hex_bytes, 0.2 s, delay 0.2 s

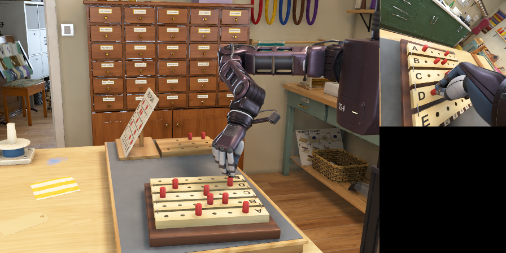R 106 368 914, 0 100 0, -60 0 -80, 0, tips 13 35 104, 20 41 105, 5 40 105, -8 34 50, -18 34 45. Base. Camera 480, 0 27 96, 100 -2 0

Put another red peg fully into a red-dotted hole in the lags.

5D26907B28037FC959BB68017B280080084680280383F7F780180B80F7FF80D802800800800
